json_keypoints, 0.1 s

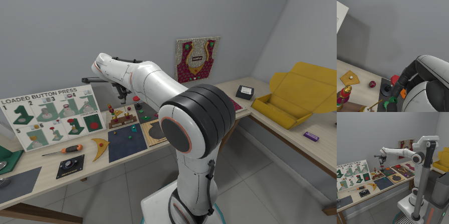R 651 96 183, 3 -2 -100, 94 -35 3, 3, tips 24 49 154, 26 83 156, 9 64 89, -14 61 79, -31 60 72. Base. Camera 16 118 595, 67 -34 -66, -45 -89 0
{"arm": {"points": [648.2, 99.2, 302.5, 640.5, 100.3, 182.2, 662.0, 92.3, 183.0], "thumb": [24.2, 49.2, 154.1], "index": [26.0, 82.8, 156.3], "middle": [9.3, 64.0, 88.8], "ring": [-14.2, 61.2, 79.5], "little": [-31.2, 59.6, 72.1]}, "base": [0.0, 0.0, 0.000]}

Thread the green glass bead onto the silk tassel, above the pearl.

{"arm": {"points": [649.6, 98.1, 304.3, 644.5, 99.8, 184.0, 663.4, 93.4, 184.8], "thumb": [25.6, 60.0, 149.8], "index": [27.2, 72.7, 151.4], "middle": [9.3, 63.4, 89.4], "ring": [-14.3, 61.5, 79.2], "little": [-30.3, 58.9, 72.2]}}
